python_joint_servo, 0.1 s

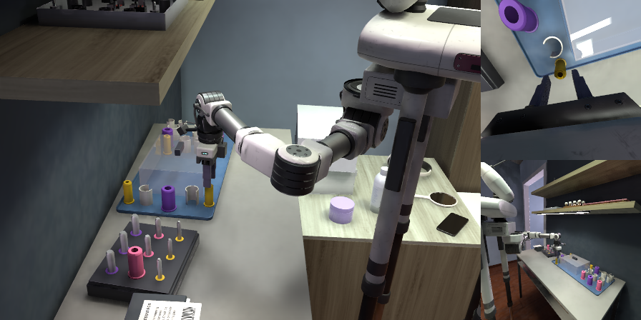R joints -88 93 85 123 86 93 127, 605 180 870, 1 1 -100, 30 -96 0, 42. Torso joints 572. Base. Camera -20 1201 1555, 41 -79 -46, -88 -47 3
arm.servo_j([-1.532, 1.616, 1.480, 2.145, 1.495, 1.620, 2.225])
arm.gripper.move(0.042)
torso.move(0.572)
base.move(0.000, 0.000, 0.000)

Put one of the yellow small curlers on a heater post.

arm.servo_j([-1.531, 1.594, 1.522, 2.147, 1.536, 1.596, 2.225])
